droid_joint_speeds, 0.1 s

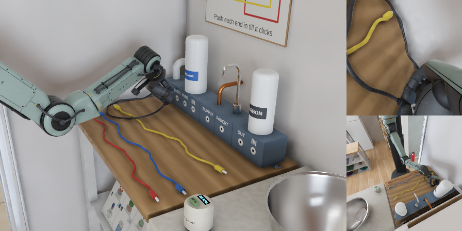R joints -34 35 79 24 -76 -88, 648 472 897, 59 12 -80, -35 93 -11, 0, tips 16 42 128, 26 68 131, 8 54 76, -14 52 67. Torso joints 594. Base. Camera 568 -889 1465, 6 91 -41, 100 -7 0

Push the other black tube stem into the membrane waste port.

[0.27, -0.43, 0.38, 0.64, 0.27, -0.62, 1.00, 0.000, 0.000, 0.000, 0.000, 0.000, 0.000, 0.000, 0.000, 0.000, 0.000, 0.000, 0.000, 0.000, 0.000, 0.000, 0.00]
